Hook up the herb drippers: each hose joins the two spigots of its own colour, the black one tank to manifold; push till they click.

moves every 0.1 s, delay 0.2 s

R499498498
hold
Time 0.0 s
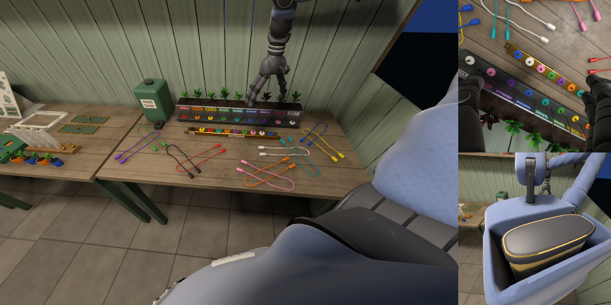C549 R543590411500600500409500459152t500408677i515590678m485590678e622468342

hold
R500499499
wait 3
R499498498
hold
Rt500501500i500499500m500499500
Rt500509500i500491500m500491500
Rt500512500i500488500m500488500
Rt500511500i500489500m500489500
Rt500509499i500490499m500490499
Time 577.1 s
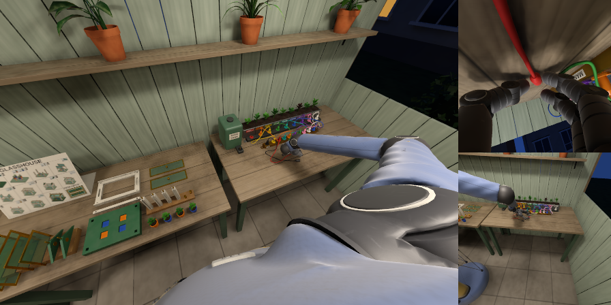C549 R632717452561557554457467584018t500480675i515521678m485521678e654602338

R498505502500499501500t500503501i500495500m500495500
R498506501t500498501i500501500m500495500
Ri500502501m500495500
Rm500495500
Ri500502501m500495500
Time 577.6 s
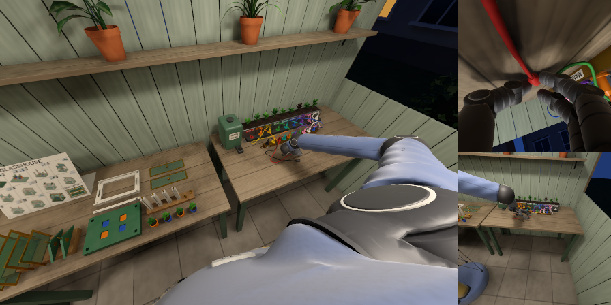C549 R632718453561557555457466583008t500484676i515516677m485513678e654602338

R497506499m500495500
Rm500494500
R496506498m500494500
Rt500503499i500498500m500496498
Rt500515494i500489497m500489494
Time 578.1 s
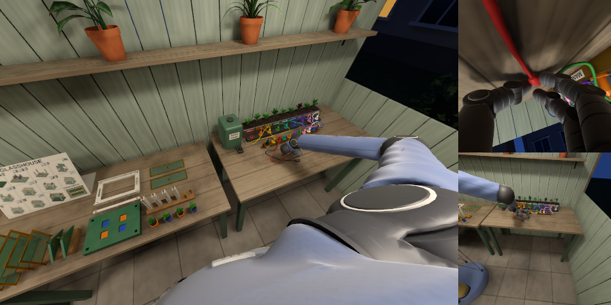C549 R632718453561557555457466583005t500484675i515516677m485506678e654602338

R495506498499500501500t500525488i500481493m500482489
R495505497t500526486i500478491m500482489
R496503496m500485491
R498500496m500486492
R499496495
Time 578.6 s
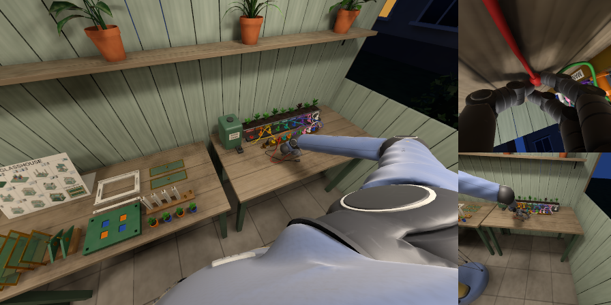C549 R631718452561557555457465583000t500489674i515517677m485498674e654602338

R500491494
R501488494
R502488495t500518491i500481492m500489494
Rt500513494i500485495m500493497
Rt500508497i500489497m500497499
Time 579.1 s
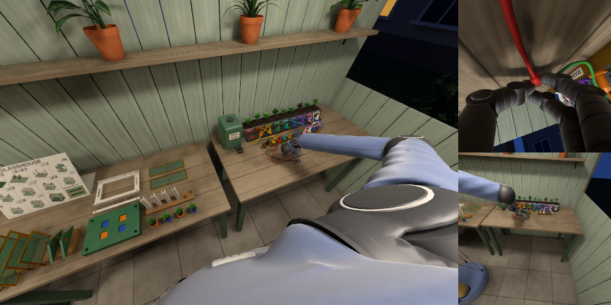C549 R631715450561558555457466584000t500489674i515517677m485498674e656600335

Rt500508497m500497499
hold
R499497499
R499495499
R499489498
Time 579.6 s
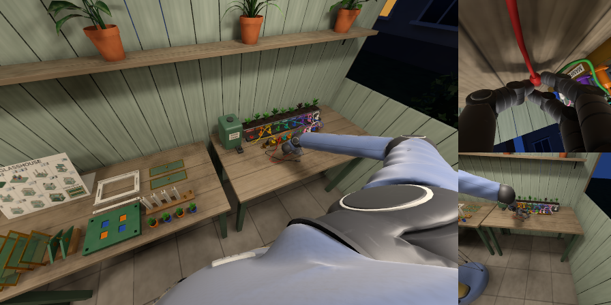C549 R632714450561558555457466584000t500488675i515517678m485499675e656600335

R498481498
R493471499501501503500e505490500
R487461500502501507500
R481453500503503513500t500511495i500487495m500495497
R476449499505505520500t500514493i500485494m500492496
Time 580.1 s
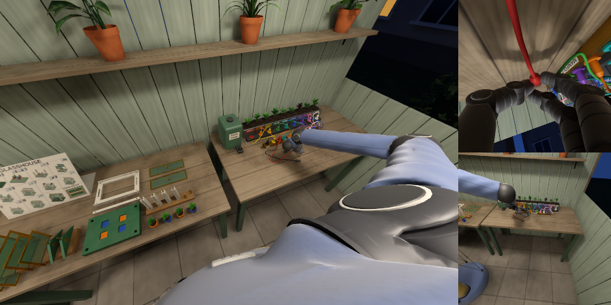C549 R629705450559559555458464583000t500488675i515517678m485499675e659595334

R471448500505506525500t500517492i500483493m500490495
R467450501504507528500t500520490i500480492m500488494e513470495
R461453504503508530500t500522489i500478491m500487493
R454456506502509532500t500524486i500476489m500485491
R446463508500511533500
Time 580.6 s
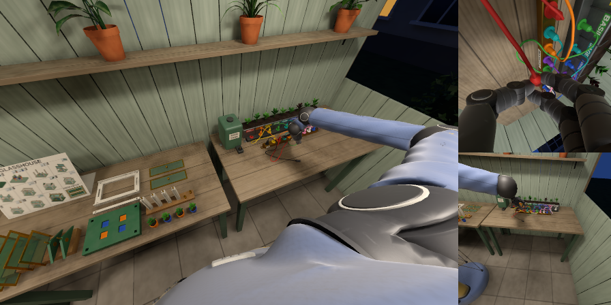C549 R614679450535575556486445582000t500489674i515517678m485498675e665581331

R440469510497512534500t500524487i500475489m500485491
R437480514495512534500
R437490517494512533500
R439503520492512532500
R443514523490512531500
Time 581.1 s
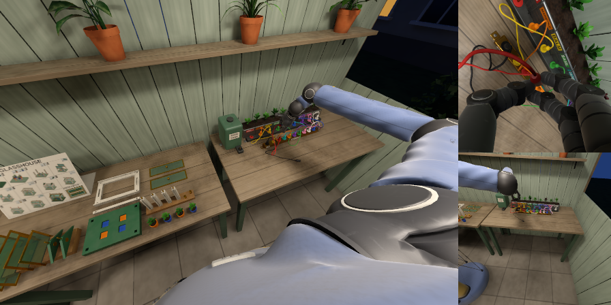C549 R582664456496587549537456582000t500489674i515517678m485498674e660586336

R448524526488512530500
R455531527487511527500e464539520
R466537525488509522500
R476540524490507518500
R484544518494505511500
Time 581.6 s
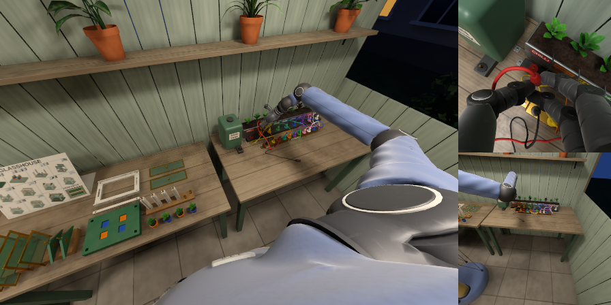C549 R554676469459584534566502575000t500489674i515517678m485498674e643606347

R489544513498503506500
R493539508
R496532504
R498522502
R499513501t500522488i500479490m500487493
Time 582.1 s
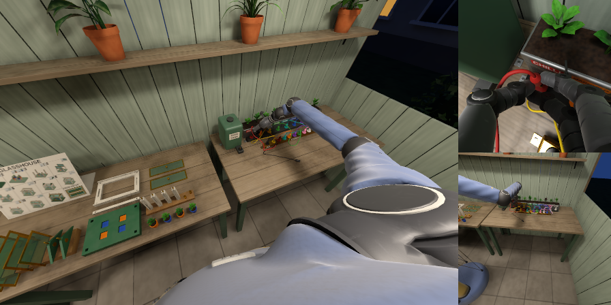C549 R547698478448580530569519570000t500490674i515517678m485498674e630619350

R499506502500500500500t500523487i500478490m500486492
Rt500524486i500477489m500485491
R500500502
hold
R500500502499500500500t500528484i500474488m500482490
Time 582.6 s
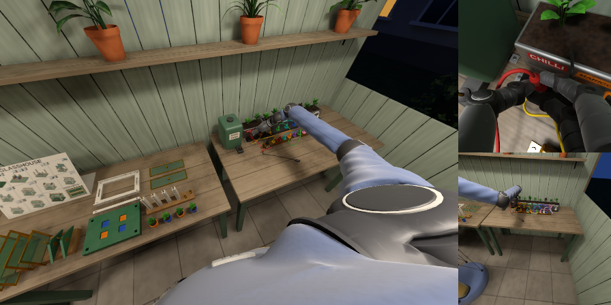C549 R547704479448580531569518570000t500489674i515516678m485497674e629620351

R501500502497502501500t500531481i500472486m500480488
R502502502496503502500i500471486
R502503502t500532480i500471485
R501504502
R501504502
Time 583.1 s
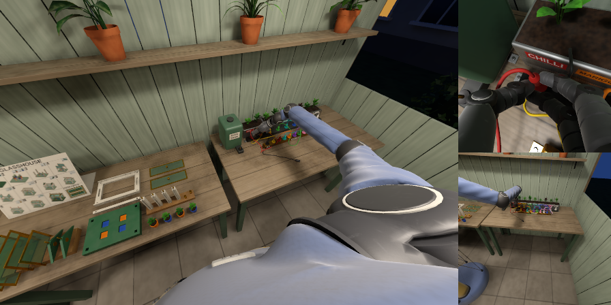C549 R547705479448580530571521567000t500489674i515515678m485496674e628621351

R501505502
R500506503
R499508503
R499510503
R499513503
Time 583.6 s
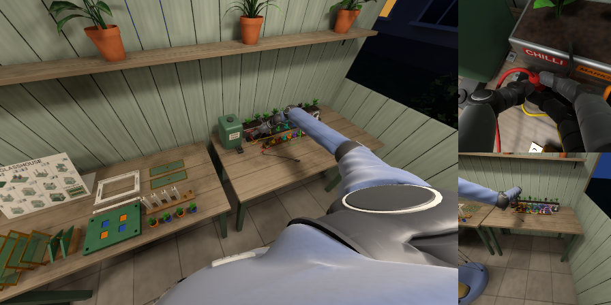C549 R548707479448580531571521567000t500489674i515515678m485496674e628622351

R498515503
R497516503
R497516503
R497515504
hold
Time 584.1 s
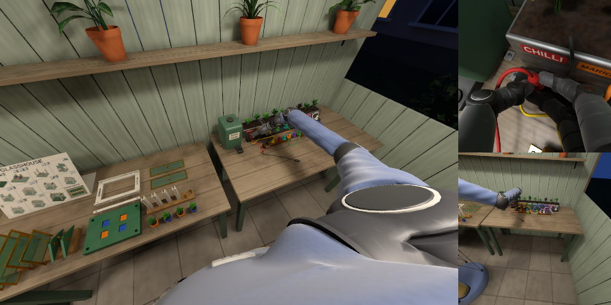C549 R548710480448579532572520567000t500488675i515514677m485496674e627624352

hold
R498507503t500532481i500473487
R499503502t500521489i500483492m500494495
R498502503t500501498i500498498m500514501e492494510
R498500503t500488502i500509500m500522503
Rt500487502i500511501m500524504
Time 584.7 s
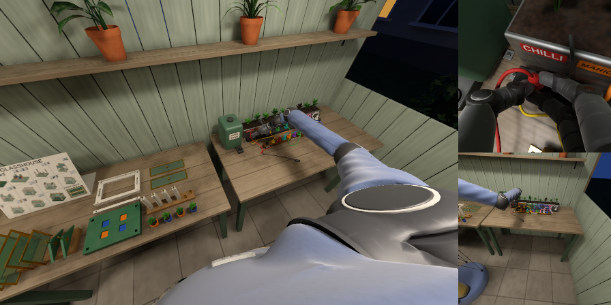C549 R548709479448579531572521566000t500488675i515514677m485497674e628623351

Rt500487502i500513501m500520504
R498499502t500491502i500515502m500520505
R499498502t500492501i500517502m500522506
R503495498t500491501i500522502m500527506
R508490493t500492500i500523502m500529506
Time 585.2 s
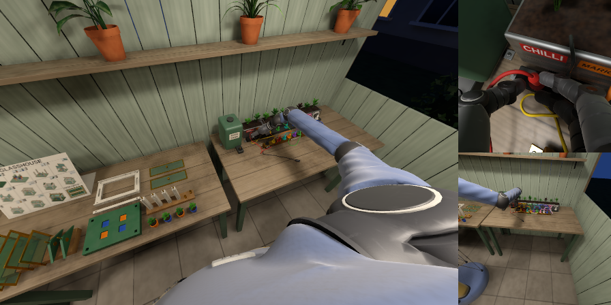C549 R548709479448580530572521566019t500473677i515516677m485513674e628622351

R514480482m500526504
R516470471i500504500m500519502
R514460468500498499500t500500499i500493500m500497500
R511455470500497497500t500502500i500490500m500487499
R508455477499495494500t500504500m500485499
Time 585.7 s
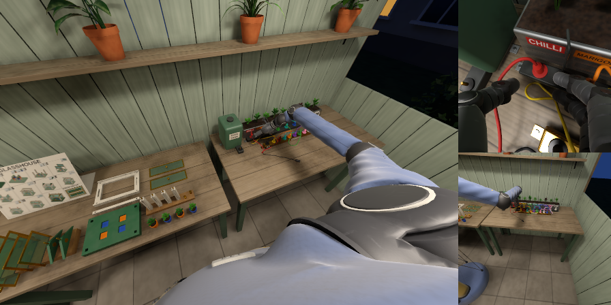C549 R554700469449580530571521567054t500465677i515538679m485544680e642615341

R508460483499494492500t500505500i500496499
R516470484499492491500m500496499
R528481479498491489500e513473501
R544493472497489487500
R556503466496487484500
